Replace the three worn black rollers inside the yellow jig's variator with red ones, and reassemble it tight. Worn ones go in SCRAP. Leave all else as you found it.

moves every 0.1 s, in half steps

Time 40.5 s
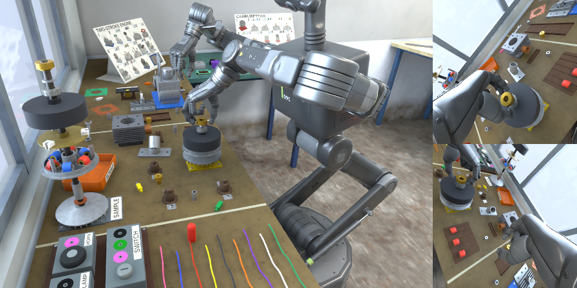C530 R470591528500600500437500422011t515528624i515565625m506543574r490540566l479539559e501575617 L488606465501600499598499481040t515481625i524426626m506426625r490460566l479460559e550552391

L501500498502598501500
L501498498502596501500
L501500498502594501500e481590489
L501498498502596501500
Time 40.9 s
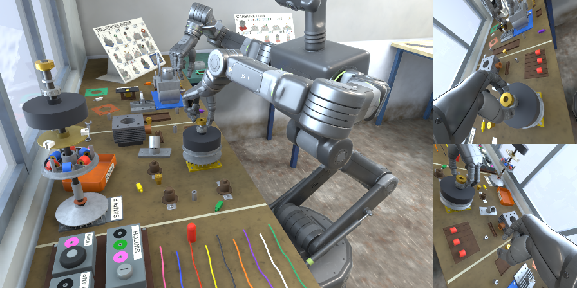C530 R470592528500600500437500422011t515528624i515565625m506543574r490540566l479539559e502574617 L487606465500600500566500425040t515481625i524426626m506426625r490460566l478461560e551564385

L503502497500602500500
L503498499500612500500
L504498502500620500500
L502498501500622500500
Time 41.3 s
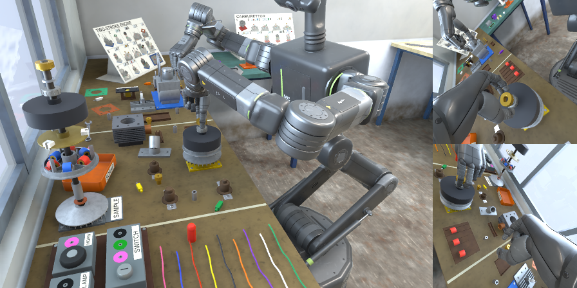C530 R470591528500600500437500422011t515528624i515565625m506543574r490540566l479539559e502574617 L487606465500600500500500400040t515481625i524426626m506426625r490460566l478461560e541576392

L503498499500624500500e425506590
L503500499500624500500e434476593
L503500499499626502500e444440596
L503498499499624502500t500497500i500502500m500501500e457420595
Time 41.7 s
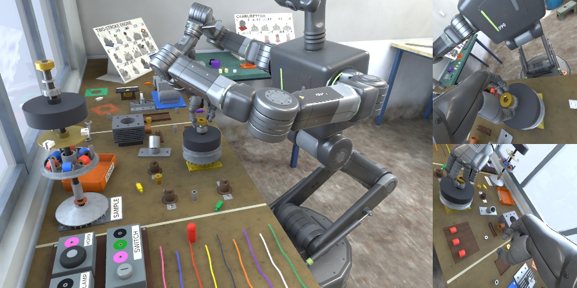C530 R470592528500600500437500422011t515528624i515565625m506543574r490540566l479539559e502574617 L487606465500600501425501433040t515481625i524426626m506426625r490460566l478461560e528573409

L503498499497618501500t500494500i500506500m500505500e470406596
L503496499497614501500t500494500e487392597
L501498498499612502500t500494500i500506500m501505500e498390595
L503498499500616500500t499499500i500506500m501505500e508408588
